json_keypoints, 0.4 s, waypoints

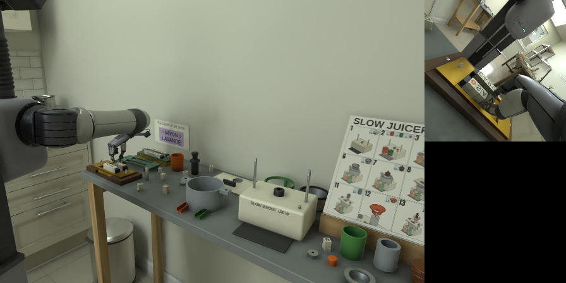R 473 -32 894, -15 6 -99, -92 35 16, 6, tips 13 26 104, 13 51 105, 6 38 52, -8 36 47. Base. Camera -530 -792 1331, 91 30 -28, 32 -95 2
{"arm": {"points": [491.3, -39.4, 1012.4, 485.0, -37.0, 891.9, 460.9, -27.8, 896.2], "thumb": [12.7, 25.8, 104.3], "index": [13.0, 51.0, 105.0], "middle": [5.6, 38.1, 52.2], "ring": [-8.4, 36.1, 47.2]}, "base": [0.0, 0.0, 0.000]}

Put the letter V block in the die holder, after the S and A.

{"arm": {"points": [469.2, -32.0, 1010.3, 478.2, -34.7, 890.3, 459.6, -27.4, 890.4], "thumb": [13.9, 40.1, 99.3], "index": [15.3, 37.8, 100.0], "middle": [5.6, 37.6, 52.5], "ring": [-8.3, 35.7, 47.6]}, "base": [0.0, -0.1, 0.000]}
